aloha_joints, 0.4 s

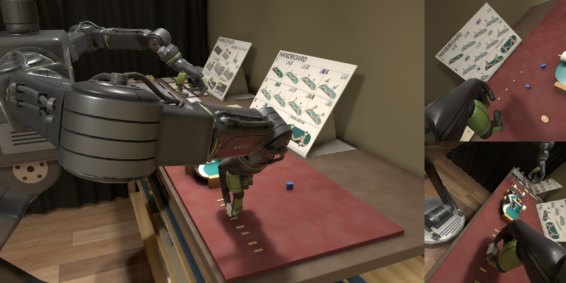R joints 101 73 -116 107 125 -58 -71, 381 -273 40, -1 0 -100, 0 100 0, 12, tips 15 28 124, 15 65 125, 6 44 63, -10 41 57, -22 41 51. L joints 107 75 -105 116 78 -56 28, 470 299 127, 0 0 -100, -95 30 0, 12, tips 18 -28 106, 18 -66 108, 6 -44 74, -10 -40 66, -21 -39 59. Torso joints 402. Base. Camera 136 -851 425, 31 88 -36, 94 -34 -1
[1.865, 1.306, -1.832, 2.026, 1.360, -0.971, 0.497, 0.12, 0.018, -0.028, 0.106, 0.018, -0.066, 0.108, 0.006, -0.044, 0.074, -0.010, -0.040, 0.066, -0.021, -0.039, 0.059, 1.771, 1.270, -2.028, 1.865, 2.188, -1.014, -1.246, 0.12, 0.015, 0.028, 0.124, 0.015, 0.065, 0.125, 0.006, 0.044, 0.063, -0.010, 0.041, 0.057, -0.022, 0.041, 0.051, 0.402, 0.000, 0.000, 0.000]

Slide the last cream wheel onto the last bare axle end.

[1.822, 1.111, -1.902, 2.121, 1.019, -1.113, 1.181, 0.12, 0.018, -0.028, 0.106, 0.018, -0.066, 0.108, 0.006, -0.044, 0.074, -0.010, -0.040, 0.066, -0.021, -0.039, 0.060, 1.850, 1.248, -2.005, 1.929, 2.184, -1.039, -1.121, 0.00, 0.016, 0.041, 0.120, 0.017, 0.051, 0.121, 0.006, 0.045, 0.063, -0.011, 0.042, 0.056, -0.021, 0.041, 0.051, 0.401, 0.000, 0.000, 0.000]
